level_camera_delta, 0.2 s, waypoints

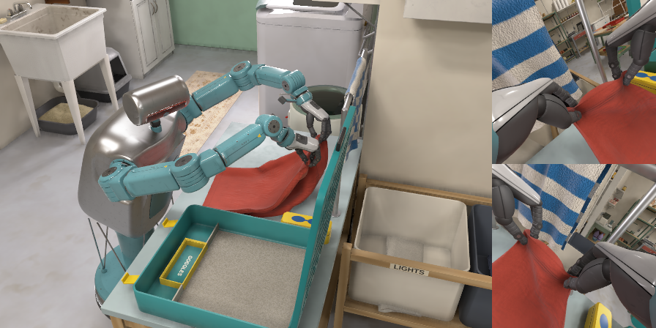R 179 909 1302, 17 96 24, 98 -14 -15, 0, tips 15 37 125, 22 50 126, 2 49 125. L 219 904 1426, -2 96 -30, -87 13 48, 0, tips 15 -46 122, 20 -57 125, 4 -56 124. Base. Camera 1893, -2 57 82, 100 4 0

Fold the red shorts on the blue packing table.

R494471490500500498500t505540479i496474486m503488493 L494470491500500497500t501492496i499511496m501502499 B500500500
